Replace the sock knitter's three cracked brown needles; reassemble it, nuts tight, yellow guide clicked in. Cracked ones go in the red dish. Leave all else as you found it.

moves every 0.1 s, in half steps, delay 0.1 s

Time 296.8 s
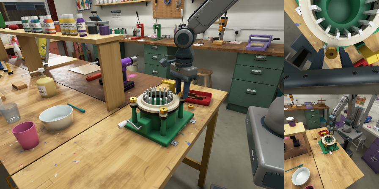C526 R537579408500600500456500590036e599465381

R500500500500432500500
R501500502500396500500
R501498502500384500500
R500498500498382501500
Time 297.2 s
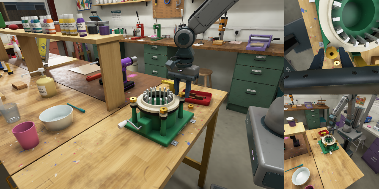C526 R537579408500600500424500565036e600465382

R500500500498382501500
R500500500500380500500
R500500500500380500500
R500498500500382500500
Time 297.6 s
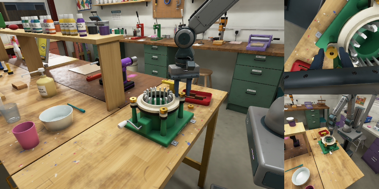C526 R538579408500600500402500478036e600465383

R500500500500382500500
R500500500500382500500
R500500500500380500500
R500500500500380500500
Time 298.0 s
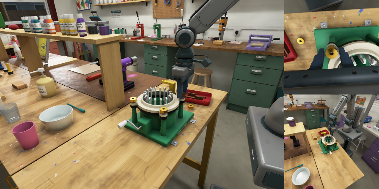C526 R538579408500600501450500414036e601465385

R500500500500382500500
R500500500500382500500
R501500502500382500500
R501500502500380500500
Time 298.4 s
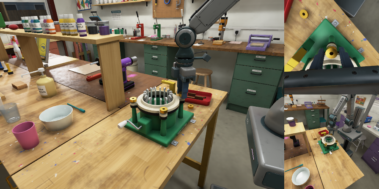C526 R538579408499600501530501405036e602465386

R500500500500380500500
R500498500500382500500
R500498500500382500500
R500500500500382500500
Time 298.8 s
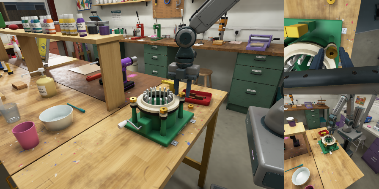C526 R538579408499600500590501457036e603465388

R500500500500380500500
R500500500500396500500
R500500500500424500500
R500500500500456500464
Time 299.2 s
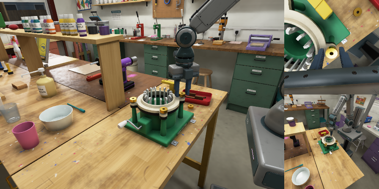C526 R538579409499600500597500525036e604465390

R500500500500480500500
hold
hold
R502500499500526500500
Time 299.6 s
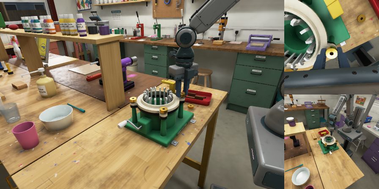C526 R537579409500600500590500545026e604465390

R502500499500572500500
R502500499500608500500
R500500500500622500500
R500500500500624500500
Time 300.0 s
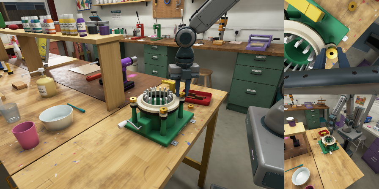C526 R538579409500600500600501494026e603465389

R500500500500624500500
R500500500500622500500
R500500500500622500500
R500500500500624500500
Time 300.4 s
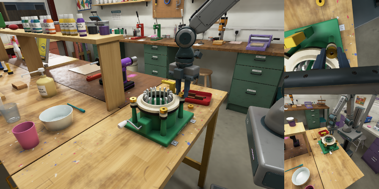C526 R538579408500600500561501421026e602465387

R500500500500624500500
R500500500500622500500
R500500500500622500500
R500500500500624500500
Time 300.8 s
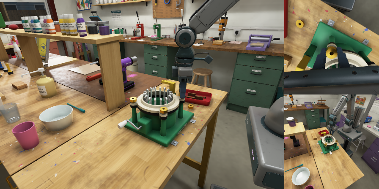C526 R538579408500600500480500402026e602465385

R500500500500624500500
R500500500500624500500
R500500500500622500500
R501500502500622500500
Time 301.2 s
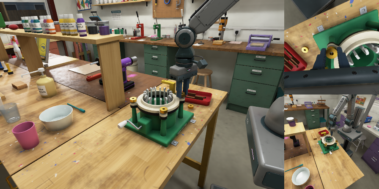C526 R538579408499600500412500452026e601465383

R501500502500624500500
R501500502500624500500
R501500502500624500500
R501500502500622500500
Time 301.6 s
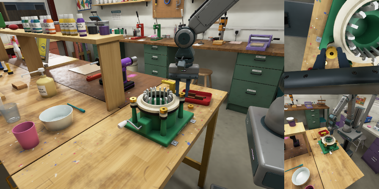C526 R537579408499600500406499534026e600465382

R501500502500622500500
R501500502500598500500
R501500502500554500500
hold
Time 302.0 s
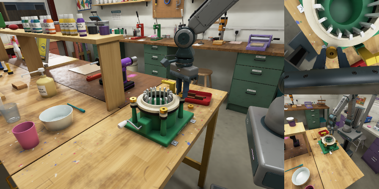C526 R537579408499600500454500589026e599465380

hold
hold
R501500502500498500510
hold
hold
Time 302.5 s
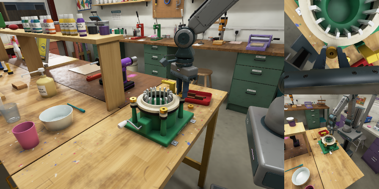C526 R537579408499600500456500590031e599465380

hold
R501500497500476500500
R502500499500432500500
R500500500500396500500
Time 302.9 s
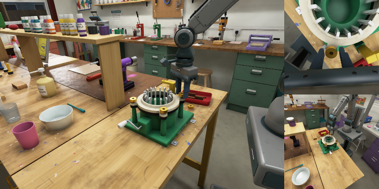C526 R538579408499600500452500588036e599465380

R498500501500382500500
R500500500500380500500
R500500500500380500500
R500498500500382500500
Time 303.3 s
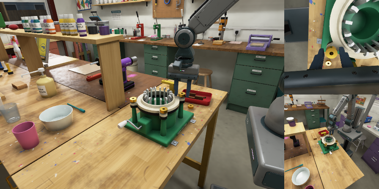C526 R537579408499600500404499530036e600465382

R500500500500382500500
R500500500500382500500
R500500500500380500500
R500500500500380500500
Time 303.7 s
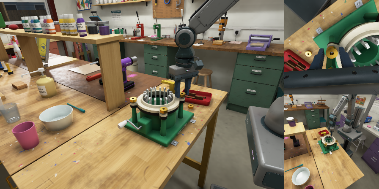C526 R538579408499600500409499459036e601465383

R500500500500382500500
R500500500500382500500e506502515
R500500500500382500500
R501500502500382500500
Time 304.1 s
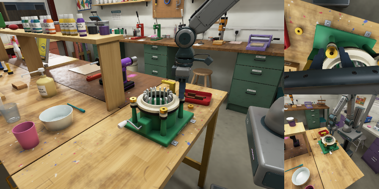C526 R537579408499600500479500402036e601465385

R500500500500380500500
R500500500502380499500
R500500500500382500500
R500500500500382500500
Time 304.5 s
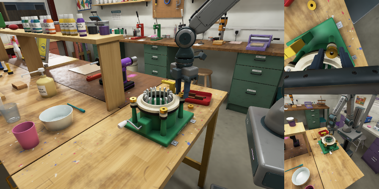C526 R537579408499600501558501418036e602465387

R500500500500382500500
R500500500500380500500
R502500499500380500500
R500500500500396500500
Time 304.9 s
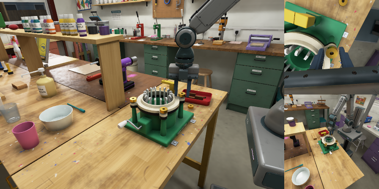C526 R537579408500600501597501477036e603466389

R500500500500424500500
R500500500500456500464
R500500500500482500500
hold
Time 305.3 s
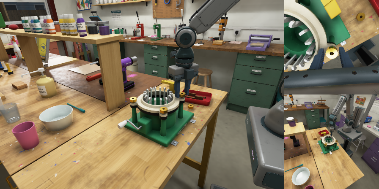C526 R537579408500600500592500540036e604466390

R500498500500500500500
R500498500500526500500
R500498500500570500500
R500500500500608500500
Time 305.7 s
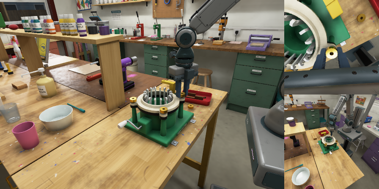C526 R538579409500600500592500539026e604466390

R500500500500622500500
R500500500500622500500
R500500500500622500500
R500500500500624500500
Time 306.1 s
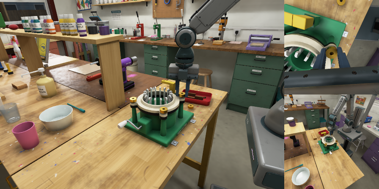C526 R538579408500600500593501462026e603465388

R500500500500624500500
R500500500500622500500
R500500500500622500500
R500500500500624500500
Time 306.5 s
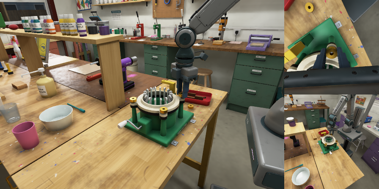C526 R538579408500600500532500405026e602465386

R500500500500624500500
R500500500500624500500
R500500500500622500500
R500500500500622500500
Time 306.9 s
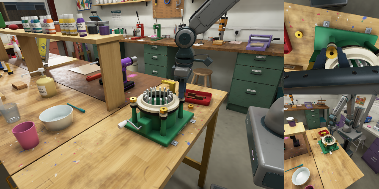C526 R538579408499600500449500414026e601465384

R500500500500624500500
R500500500500624500500
R500500500500622500500
R501500502500622500500
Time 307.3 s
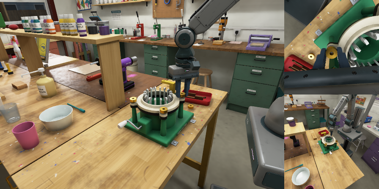C526 R538579408499600500404499471026e600465383

R501500502500624500500
R501500502500624500500
R501500502500624500500
R501500502500598500500
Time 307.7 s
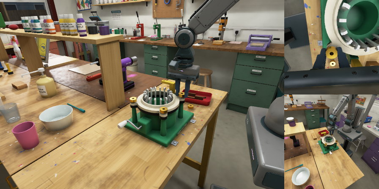C526 R537579408499600500422499562026e600465381

R500498500500552500500
hold
hold
hold
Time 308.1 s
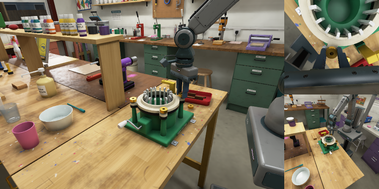C526 R537580408499600500456500590026e599465380

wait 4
R500496500500500500510
hold
hold
hold
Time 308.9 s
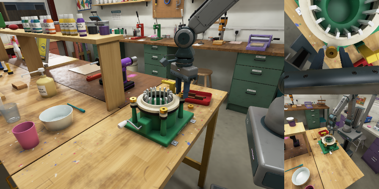C526 R537579408499600500456499590036e600465380

R500502500499476498500
R503500501499432498500
R501500502500396500500
R502500499500382500500
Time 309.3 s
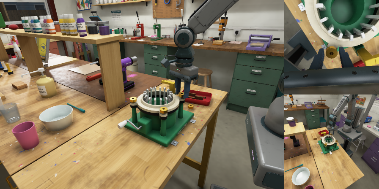C526 R537579408500600500439500579036e599465380

R500500500500380500500
R500500500500382500500
R500500500498382501500
R500500500500382500500
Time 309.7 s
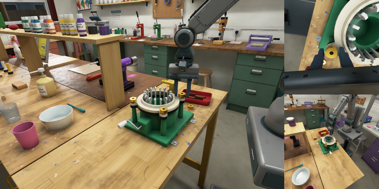C526 R537579408500600501400500509036e600465382

R500500500500380500500
R500500500500380500500
R500500500500382500500
R500500500500382500500
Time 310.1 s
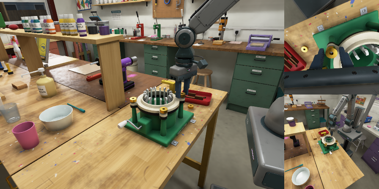C526 R538579408499600500426500433036e601465383

R500500500500382500500
R500500500500380500500e505500515
R500500500500380500500
R501500502500382500500
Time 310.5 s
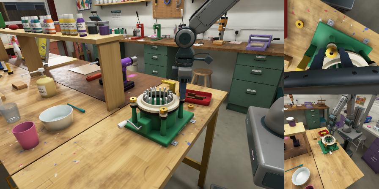C526 R537579408499600500499500400036e602465385

R500500500500382500500
R500500500500382500500
R500500500500380500500
R500500500500380500500
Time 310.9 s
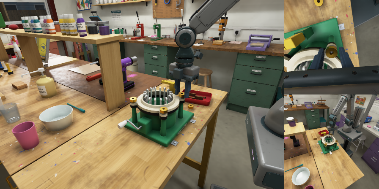C526 R537579408499600500573501432036e602465387

R500500500500382500500
R500500500500382500500
R500500500500396500500
R500500500500424500500
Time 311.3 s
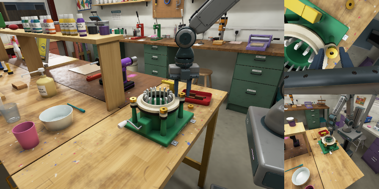C526 R537579408500600500600500508036e603465389

R500498500500456500464
R500498500500480500500
hold
R500500500
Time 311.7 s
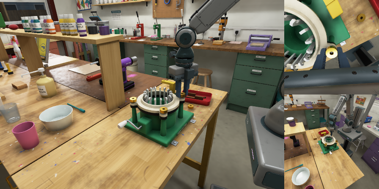C526 R538579408500600500590500544026e603466391

R500500500500526500500
R500500500500572500500
R500500500501608502500
R500500500501620502500
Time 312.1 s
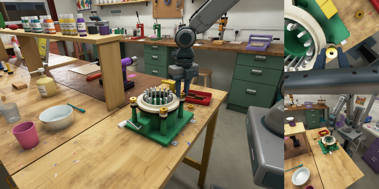C526 R538579408500600500597500525026e603466390

R500500500500622500500
R500500500500622500500
R500500500500622500500
R500500500500622500500
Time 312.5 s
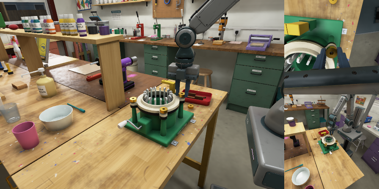C526 R538579408500600500583500444026e602465388

R500500500500622500500
R500500500500622500500
R500500500500622500500
R500500500500624500500
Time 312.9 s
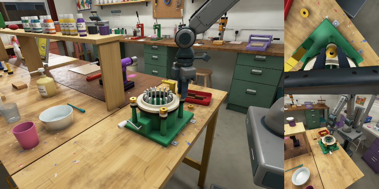C526 R538579408499600500513500401026e602465386

R500500500500622500500
R500500500500622500500
R500500500500622500500
R500500500500622500500
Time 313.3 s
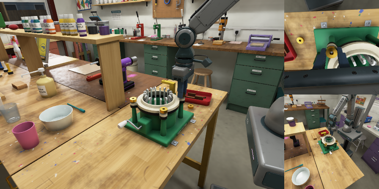C526 R537579408499600500434500425026e601465384

R500500500500622500500
R500500500499622498500
R500500500499622498500
R500500500500622500500
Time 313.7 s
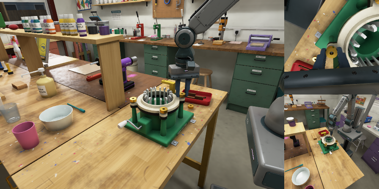C526 R537579408499600500401499489026e600465382

R500500500500622500500
R500500500500624500500
R500500500500624500500
R500500500500622500500e499502498
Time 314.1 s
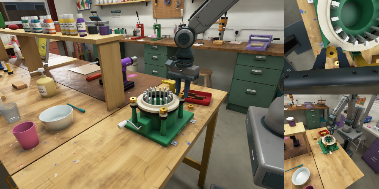C526 R537579408499600500434500575026e599465380

R500500500500596500500
R500500500500552500500
hold
hold
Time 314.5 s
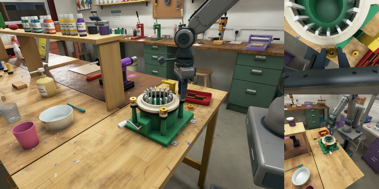C526 R537579408499600500493500600026e599465380

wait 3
R500502500
hold
hold
R500502500500500500510
hold
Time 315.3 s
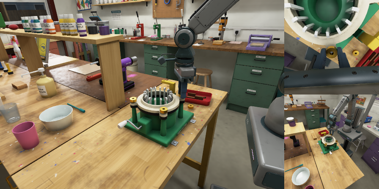C526 R537579408499600500494500600029e599465380

hold
hold
R500500500500474500500
R500500500500426500500
